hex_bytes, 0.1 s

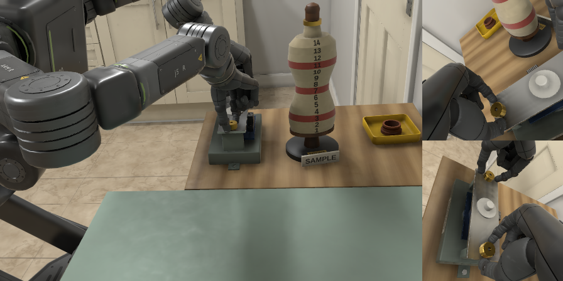R -1 422 840, 0 100 -1, 47 1 88, 14, tips 15 26 124, 15 67 125, 6 44 74, -10 41 66, -22 39 59. L 16 421 998, 0 100 -1, -99 1 13, 14, tips 14 -27 124, 15 -68 125, 6 -43 74, -10 -40 66, -21 -39 60. Base. Camera 518, -5 48 88, 99 10 0

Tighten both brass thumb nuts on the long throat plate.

8047FF8018047F35E5D918008008008008008008008008008008008008008008008008008008018015E6DA1800800800800800800800800800800800800800800800800800800
